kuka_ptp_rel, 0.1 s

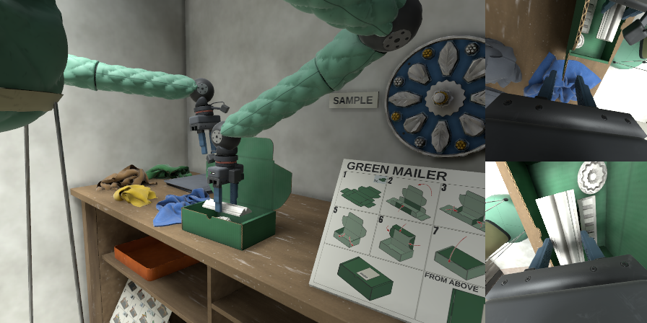R joints 75 50 -113 109 67 -62 3, 633 -253 97, 0 0 -100, 90 -44 0, 55. L joints 74 13 -90 78 83 -76 -52, 809 -141 240, -8 -16 -98, -90 44 0, 36. Torso joints 935. Base. Camera -294 -523 379, 96 23 -15, 23 -97 1

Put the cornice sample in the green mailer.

R: PTP_REL {A1 -1.37, A2 -0.72, A3 -0.08, A4 -1.29, A5 -0.92, A6 0.93, A7 0.14}
R: GRIP(45.7)
